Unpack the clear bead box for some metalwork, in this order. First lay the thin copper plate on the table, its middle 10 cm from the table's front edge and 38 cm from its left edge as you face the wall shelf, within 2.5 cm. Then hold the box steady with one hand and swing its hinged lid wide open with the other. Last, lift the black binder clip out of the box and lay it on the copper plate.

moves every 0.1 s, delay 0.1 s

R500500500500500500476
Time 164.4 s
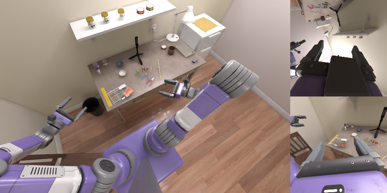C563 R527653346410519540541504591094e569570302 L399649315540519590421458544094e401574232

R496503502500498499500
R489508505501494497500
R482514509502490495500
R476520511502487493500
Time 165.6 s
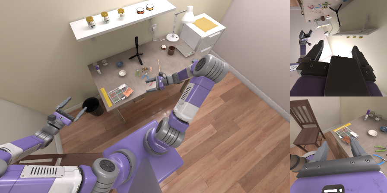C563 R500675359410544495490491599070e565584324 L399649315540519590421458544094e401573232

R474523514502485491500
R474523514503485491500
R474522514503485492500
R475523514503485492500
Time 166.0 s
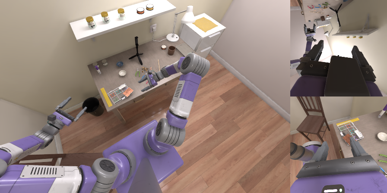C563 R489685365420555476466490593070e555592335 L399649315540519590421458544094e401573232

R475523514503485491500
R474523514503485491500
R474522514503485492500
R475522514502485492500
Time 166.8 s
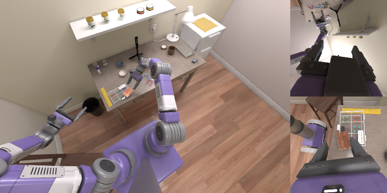C563 R467705378454574451426498567070e521618349 L399649315540519590421458544094e401574232

R480527495502494497500
R486524490
R492516491
hold
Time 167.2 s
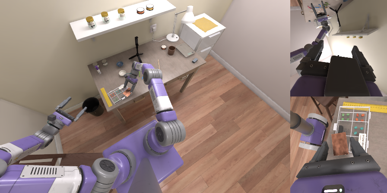C563 R459716375461576449421500561070e511630349 L399649315540519590421458544094e401573232

R499500500
hold
R500500500500500500496
R499505499
R498513498
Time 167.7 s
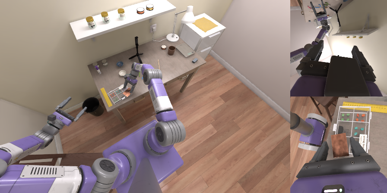C563 R459717375460577449421500561070e510630349 L399649315540519590421458544094e401574232

R498516497500501500500
R498513497
R499507499
hold
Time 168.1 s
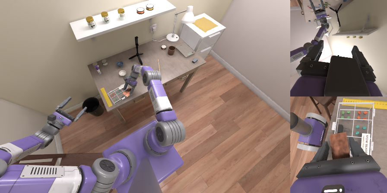C563 R458722374460576449421500562066e509634349 L399649315540519590421458544094e401574232

hold
hold
hold
R500501500500500499497
hold
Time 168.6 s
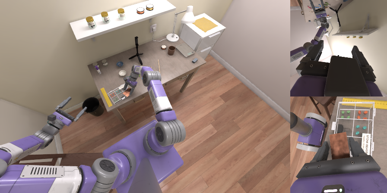C563 R458723374460576450421499562066e509635349 L399649315540519590421458544094e401574232

R500501500500500499497
R500501500500500500497
R500502500500500500497
hold
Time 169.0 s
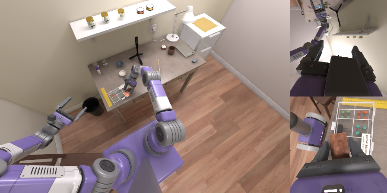C563 R458722374460577450421500562063e509634349 L399649315540519590421458544094e401574232

R500501500500500499497
R501501499499500499497
hold
R501502500500500500497
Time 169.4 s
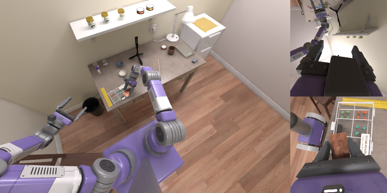C563 R458722374460577449421500562058e509635349 L399649315540519590421458544094e401574232

R500502500
R500501500500500499497
R500499500500500499497
R500493500500500500497
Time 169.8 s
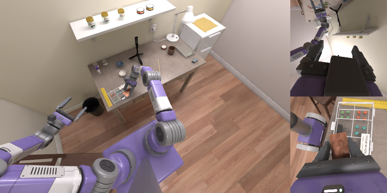C563 R458722374460577450421500562058e509635349 L399649315540519590421458544094e401574232

R500487499500500500497
R500485499500500500497
R500487500
R500493500499500500497
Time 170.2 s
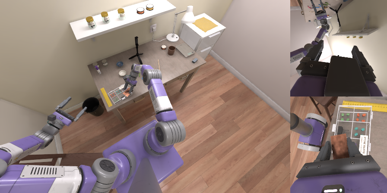C563 R458718374460577450421500562052e510630349 L399649315540519590421458544094e401574232

hold
R500501500500500500497
hold
R500500500500500500497
